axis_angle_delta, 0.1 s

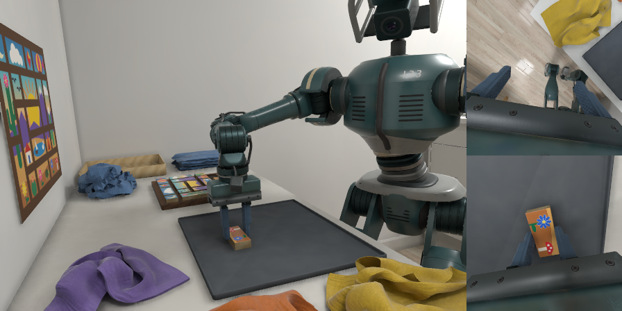R 511 -184 29, 0 0 -100, 87 -50 0, 36. L 393 283 295, 0 0 -100, 0 -100 0, 110. Base. Camera 1042 314 338, -72 -67 -18, -67 74 -6

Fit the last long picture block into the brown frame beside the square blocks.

right position: -0.1 -0.1 1.9; rotation: -0.23 -0.32 -0.92 0.1; gripper: 3.1
left position: 0.0 0.0 0.0
base: 0.0 0.0 0.0
